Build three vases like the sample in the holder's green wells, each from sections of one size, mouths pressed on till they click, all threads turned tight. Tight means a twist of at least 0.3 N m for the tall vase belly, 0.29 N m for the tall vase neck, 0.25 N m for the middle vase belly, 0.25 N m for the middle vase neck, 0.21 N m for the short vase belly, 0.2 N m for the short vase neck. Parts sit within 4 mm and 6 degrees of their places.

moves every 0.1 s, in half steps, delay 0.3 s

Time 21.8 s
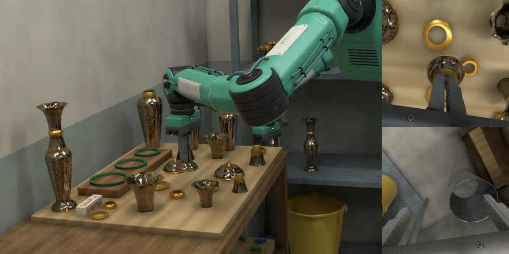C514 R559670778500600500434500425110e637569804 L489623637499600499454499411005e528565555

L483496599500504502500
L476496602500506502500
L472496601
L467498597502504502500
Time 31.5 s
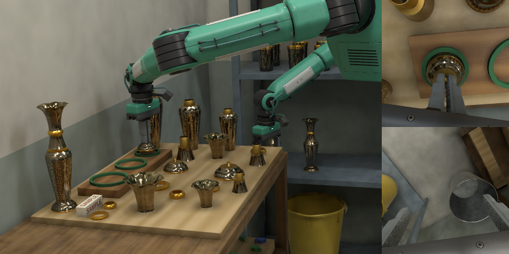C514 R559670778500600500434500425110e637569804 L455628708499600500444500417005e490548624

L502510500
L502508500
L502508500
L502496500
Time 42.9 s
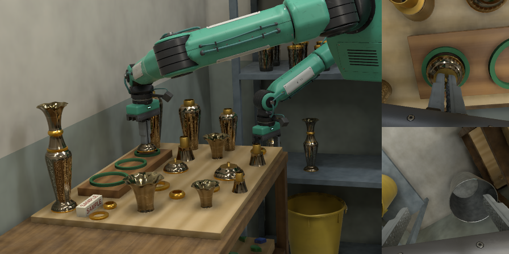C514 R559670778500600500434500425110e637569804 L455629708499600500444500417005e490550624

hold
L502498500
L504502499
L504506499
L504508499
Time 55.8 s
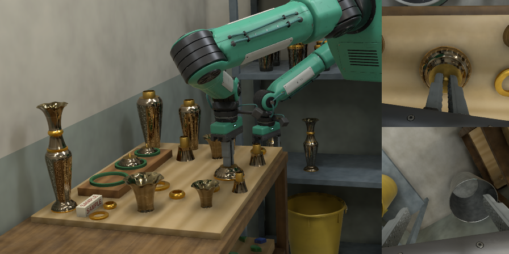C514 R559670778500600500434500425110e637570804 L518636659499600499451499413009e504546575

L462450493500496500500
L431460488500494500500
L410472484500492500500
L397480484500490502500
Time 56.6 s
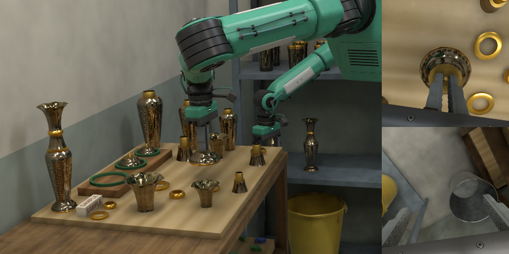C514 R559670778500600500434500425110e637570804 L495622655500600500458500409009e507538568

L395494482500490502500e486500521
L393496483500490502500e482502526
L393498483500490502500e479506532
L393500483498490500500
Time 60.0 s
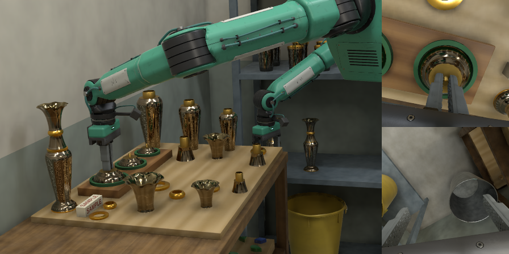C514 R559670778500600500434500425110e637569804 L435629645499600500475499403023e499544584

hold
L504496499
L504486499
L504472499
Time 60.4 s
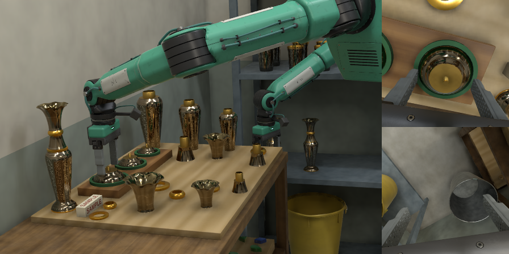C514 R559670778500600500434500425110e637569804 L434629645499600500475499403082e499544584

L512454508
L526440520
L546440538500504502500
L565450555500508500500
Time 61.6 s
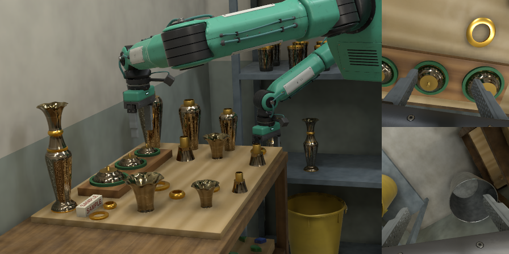C514 R559670778500600500434500425110e637569804 L462609670499600499465499406082e497540586

L582482570500510498500
L582484570500510500500e481506564
L582484570500510500500e482506568
L582484572500510500500e483508576
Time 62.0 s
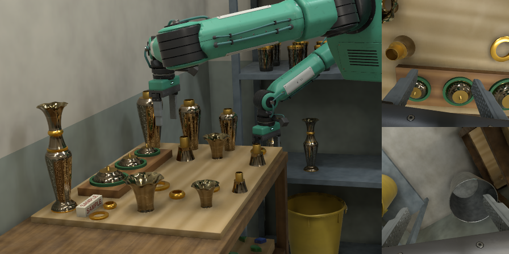C514 R559670778500600500434500425110e637569804 L479606686499600499458499409082e493542597

L580488573500508500500e486512582
L582490572500510500500e489510585
L582492572502510500500e494512589
L582492572500510500500e496510592
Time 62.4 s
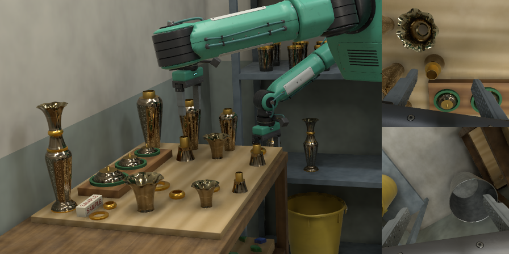C514 R559670778500600500434500425110e637569804 L496603702499600499451498413082e490543612

L577496565500508498500
L568502561500506498500
L553510545
L533516526
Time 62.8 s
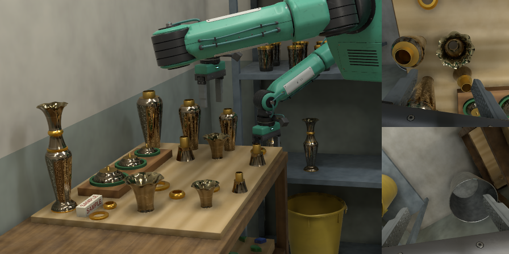C514 R559670778500600500434500425110e637570804 L513602717498600499445498416082e489546631

L516512511
hold
hold
hold
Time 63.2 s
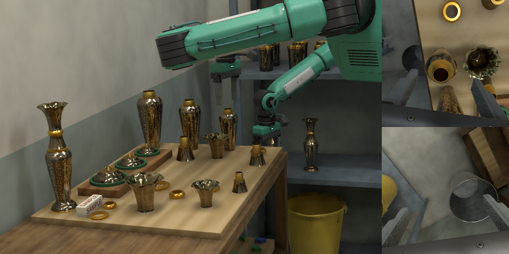C514 R560670778500600500434500425110e637570804 L522604726499600499444498417082e491548640

hold
hold
hold
hold
L498510502
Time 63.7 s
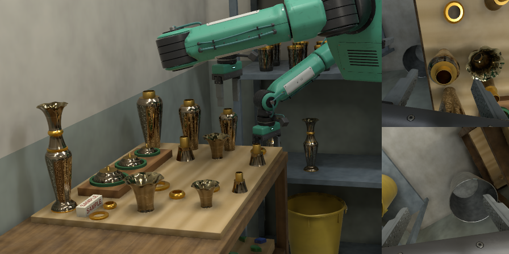C514 R560670778500600500434500425110e637570804 L523604726499600499444499417082e491548640

L495522505
L497538505
L498548502
L500554500e507524503
L502552498e507522503
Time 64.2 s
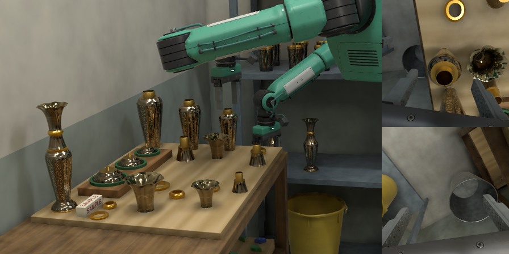C514 R560670778500600500434500425110e637570804 L522609727499600499444499417082e491551641

L502540498e504516501
L504528499
L502512500
hold
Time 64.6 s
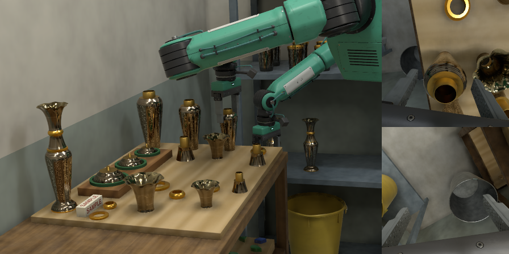C514 R560670778500600500434500425110e637569804 L521620727499600499444499417082e492555641

hold
hold
L502498500502500500460
L502498500502500500460
L502498498500500500460
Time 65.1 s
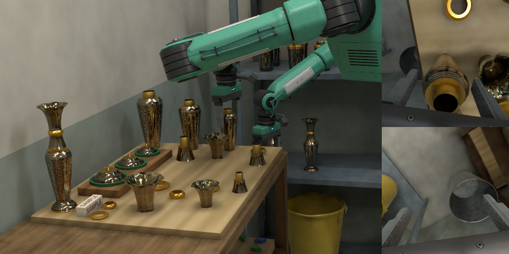C514 R560670778500600500434500425110e637569804 L521622727499600499444499417082e493556641

L502498498500500500490
L502490500500500500490
L502476500500500502490
L502450500
L502426498
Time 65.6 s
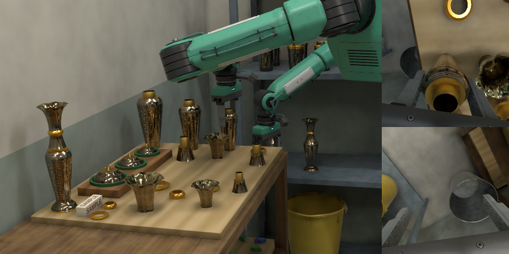C514 R560670778500600500434500425110e637570804 L521622727499600500444499417061e493556640

L497412492
L487408482e490454488
L469420465e488452466
L444438451
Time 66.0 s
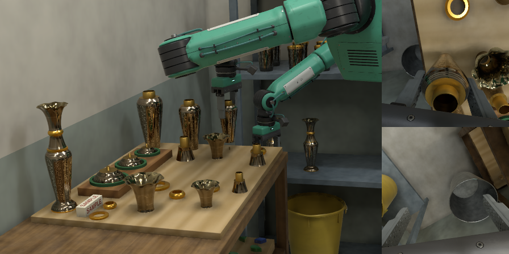C514 R559670778500600500434500425110e637569804 L521610727499600500444499417061e491550640

L426464442
L413482445
L406496450
L401506459
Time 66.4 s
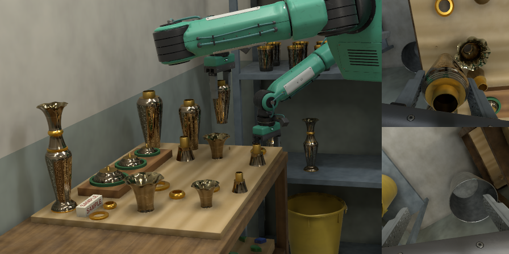C514 R560670778500600500434500425110e637569804 L512595719499600500444499417061e489542628

L399510468
L398512476e501494484
L395516482
L395518493
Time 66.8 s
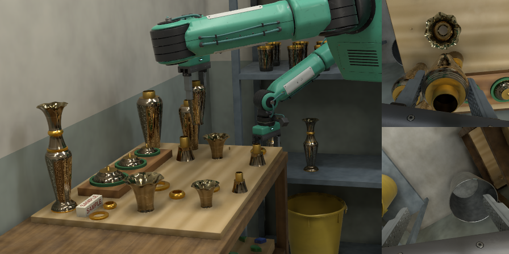C514 R559670778500600500434500425110e637569804 L492595709500600500444500417061e489541616

L401520502
L410520510
L431522515
L459522511
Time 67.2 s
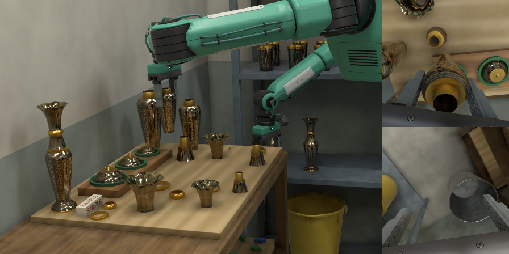C514 R559670778500600500434500425110e637569804 L468600706500600500444500417061e489542616

L483514507
L496504503
hold
hold
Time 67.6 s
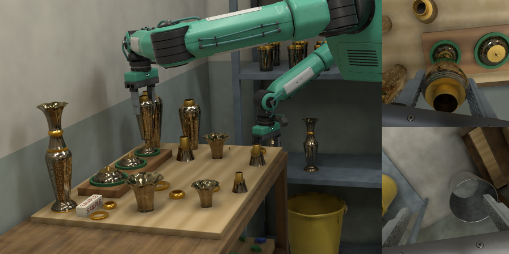C514 R559670778500600500434500425110e637569804 L455605708499600500444499417061e489544621

hold
hold
L505496503
hold
hold
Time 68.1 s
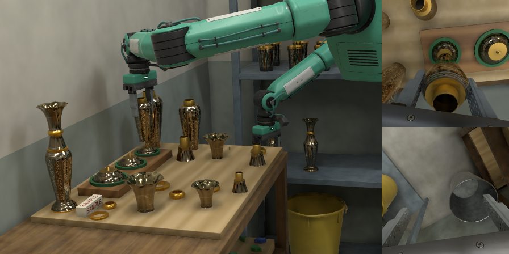C514 R559670778500600500434500425110e637569804 L455605708499600500444499417061e489544621

hold
L506498499
L509500496
L511502494
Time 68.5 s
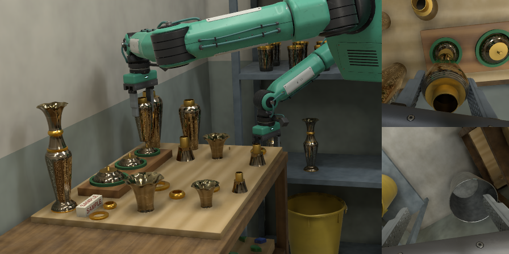C514 R559670778500600500434500425110e637569804 L455605709499600500444499417061e489544622

L508504497
L504506499
L502508500
L502508500e499498508
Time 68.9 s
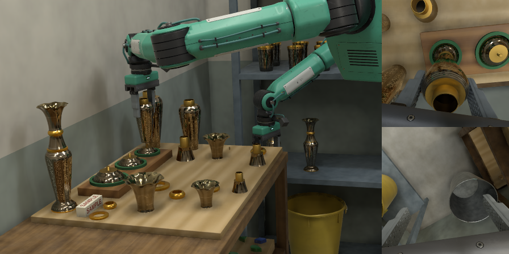C514 R559670778500600500434500425110e637569804 L456606708499600500444499417061e489544621

L504508499
L504508499
L504508499
L502508500
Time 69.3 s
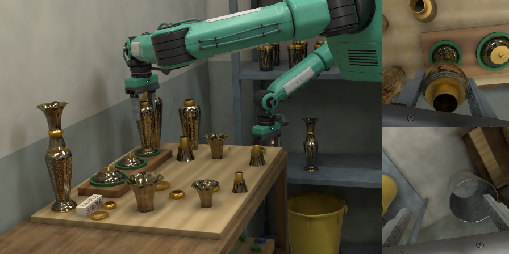C514 R559670778500600500434500425110e637569804 L456609708499600500444499417061e489544621

L504512499
L504496499
hold
hold
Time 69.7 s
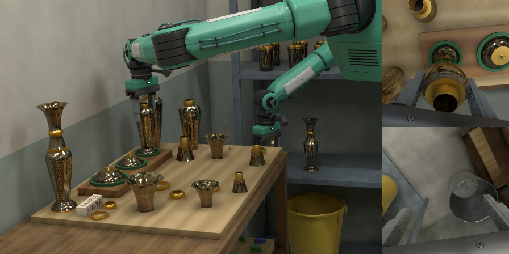C514 R560670778500600500434500425110e637569804 L456610708499600500444499417061e489545621

hold
hold
hold
L502498500500544500500
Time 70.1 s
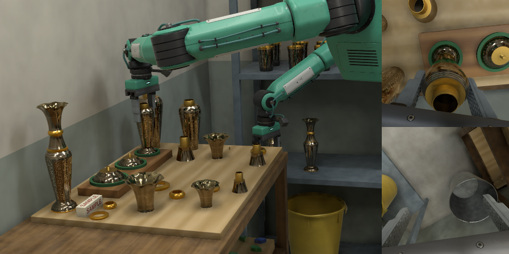C514 R559670778500600500434500425110e637569804 L456610708499600500444499417061e489545621

L502500500498590500500
L504502499498608500500e499496508
L504502499498608500500
L504502499498608500500
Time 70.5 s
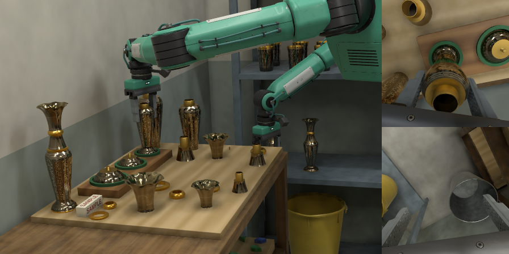C514 R559670778500600500434500425110e637569804 L456610708499600500421499439061e489545621

L502502500498606500500
L502502498498608500500e499494506
L504502497500610500500
L504502497500608500500
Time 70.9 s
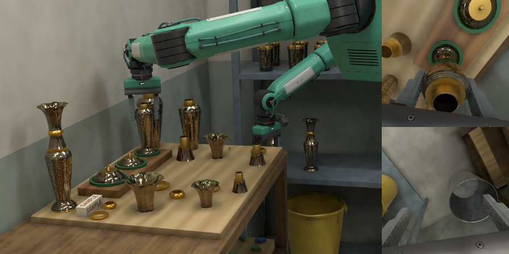C514 R559670778500600500434500425110e637569804 L456610708499600500401499514061e489544621

L504502499498608500500
L504502499498608500500e498496513
L504502499498608500500
L504502497500608500500
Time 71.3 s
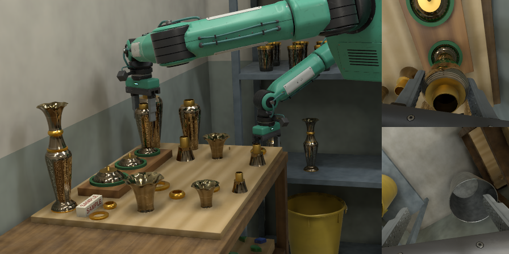C514 R559670778500600500434500425110e637569804 L456610708499600500442500581061e489543621

L504502497500608500500e499500506
L502502500498610500500
L504500499498610500500
L504498499498608500500e499492506
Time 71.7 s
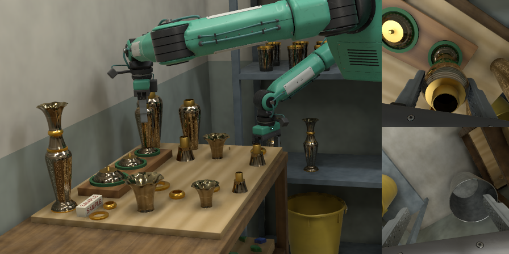C514 R559670778500600500434500425110e637569804 L456610708499600500517500598061e489542621

L504498497500602500500
L502498498500562500500
L502498500500524500500
hold
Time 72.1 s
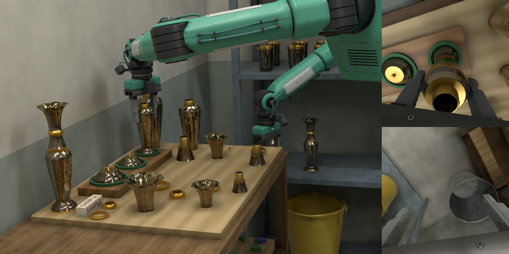C514 R559670778500600500434500425110e637569804 L456610708499600500582501557061e489541621

hold
L504498499500500500512
hold
hold
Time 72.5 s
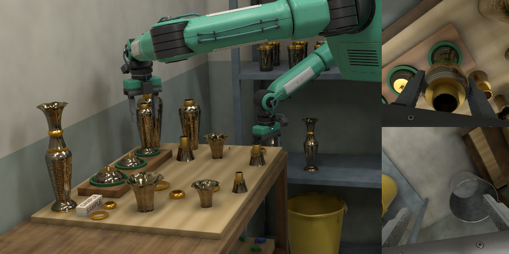C514 R559670778500600500434500425110e637569804 L456610708499600500588501548061e489541621

hold
L502498500500492500500
L502498500500456500500
L502498500500418500500
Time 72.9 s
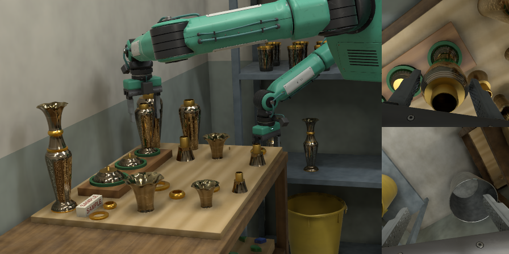C514 R559670778500600500434500425110e637569804 L456610708499600500588501548073e489541621

L502496500500398502500e499502508
L504496499500396502500
L504496499500394500500
L504498499500394500500e500504510
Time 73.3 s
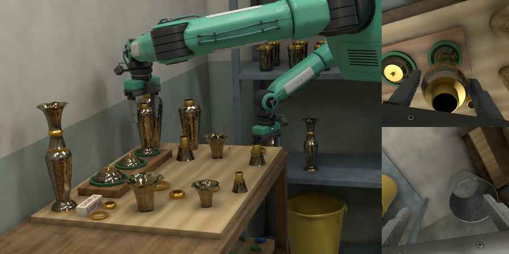C514 R559670778500600500434500425110e637569804 L456610708499600500554501584073e489541621

L502500500500394500500
L502498500500394500500
L502498500500394500500
L502496502502396502500e499504508
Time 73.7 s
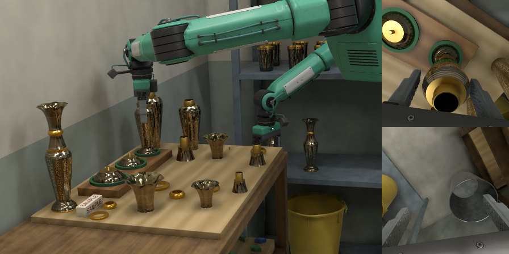C514 R559670778500600500434500425110e637569804 L456610708499600499478500598073e489542621

L504498499500396502500
L504498499500396500500
L502498500500396500500e500504510
L502498500500396500500
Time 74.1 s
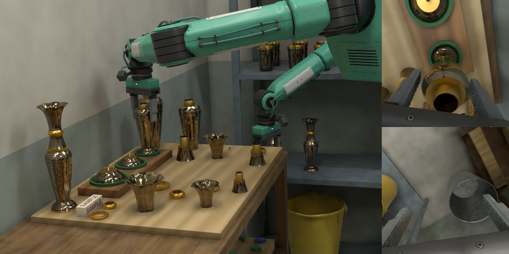C514 R559670778500600500434500425110e637569804 L456610708499600500416499554073e489543621

L502496500502394502500
L504498499502394502500e501506504
L502496500500394500500
L502496500500394500500
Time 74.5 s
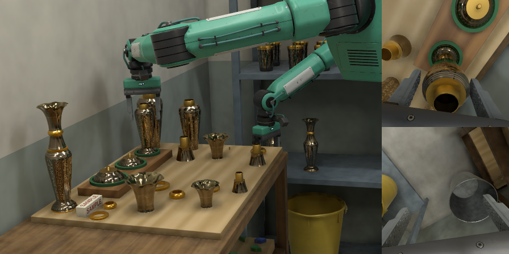C514 R559670778500600500434500425110e637569804 L456610708499600500402499479073e489544621

L504498499500396500500e501506506
L504498499502394500500
L502498500502396500500
L502498500500394500500e501504506
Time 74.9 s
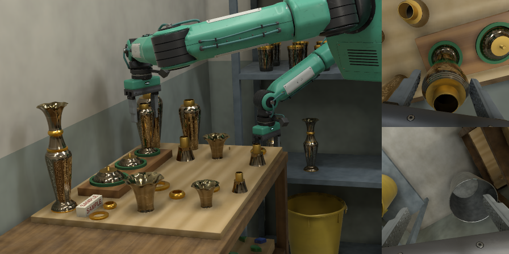C514 R559670778500600500434500425110e637569804 L456610708499600499446499416073e489545621

L502496500500394502500
L502496500500394502500
L504498499502394500500
L504498499502396500500e501502504
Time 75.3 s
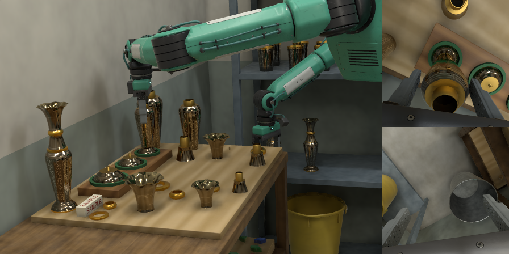C514 R559670778500600500434500425110e637569804 L456610708499600499520500402073e489546621

L502498500500396500500
L502496500500394500500
L504498501500394502500
L504498499500402502500
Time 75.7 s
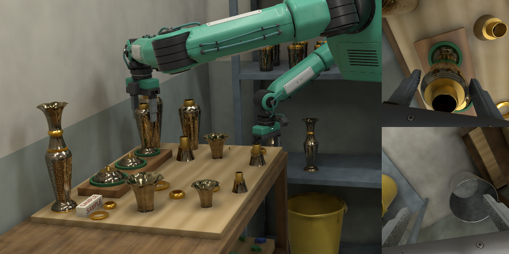C514 R559670778500600500434500425110e637569804 L456610708499600500583500445073e490547621

L502498500500438500500
L502498500500478500500
hold
hold
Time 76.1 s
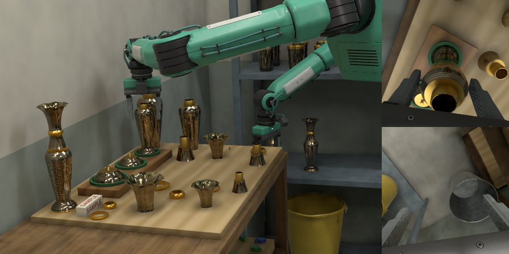C514 R559670778500600500434500425110e637569804 L456610708499600499600501507073e490549621

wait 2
L502498498
L501496496e499496504
Le499494504
hold
